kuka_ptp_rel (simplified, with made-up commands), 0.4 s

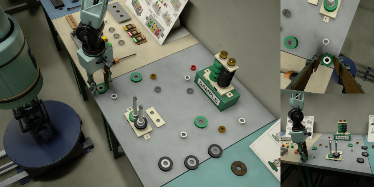R joints 41 51 146 0 -17 -143, 364 -290 26, 0 0 -100, -98 -20 0, 54. Torso joints 227. Camera 159 -1014 970, 29 52 -81, 87 -49 0

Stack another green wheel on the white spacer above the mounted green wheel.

PTP_REL {A1 0.22, A2 -2.04, A3 0.18, A4 -0.02, A5 1.81, A6 -0.20}
GRIP(45.7)
